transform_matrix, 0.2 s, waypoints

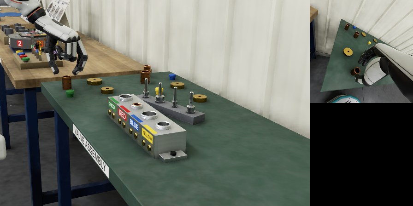R 482 -1 925, 2 -2 -100, 69 -72 3, 48, tips 21 32 177, 33 101 178, 9 101 178, -14 57 94, -30 55 85. Base. Camera -371 -1202 1275, 71 64 -31, 68 -73 3
matrix: 0.723 0.690 0.018 0.482 0.690 -0.723 -0.023 -0.001 -0.003 0.029 -1.000 0.925; gripper: 0.048; thumb: 0.021 0.032 0.177; index: 0.033 0.101 0.178; middle: 0.009 0.101 0.178; ring: -0.014 0.057 0.094; little: -0.030 0.055 0.085
base: 0.000 0.000 0.000

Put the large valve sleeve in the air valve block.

matrix: 0.724 0.690 0.017 0.482 0.690 -0.723 -0.023 -0.001 -0.003 0.029 -1.000 0.924; gripper: 0.046; thumb: 0.021 0.033 0.177; index: 0.033 0.099 0.178; middle: 0.009 0.100 0.178; ring: -0.014 0.057 0.093; little: -0.030 0.056 0.085
